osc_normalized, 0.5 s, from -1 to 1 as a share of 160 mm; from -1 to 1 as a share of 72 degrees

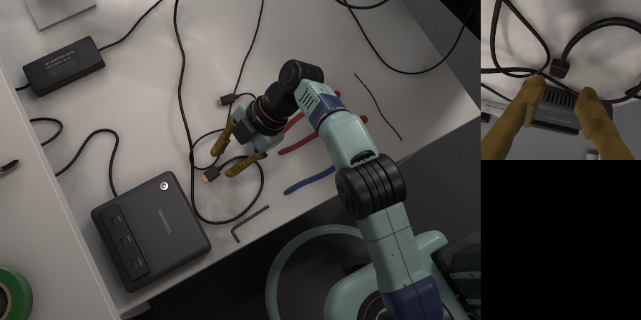R 158 -380 59, 62 7 -78, -11 99 0, 31. Camera 252 -177 895, -13 -22 -97, -88 48 1

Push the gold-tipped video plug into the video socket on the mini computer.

[0.130, -0.003, -0.183, 0.006, -0.004, 0.007, 0.37]
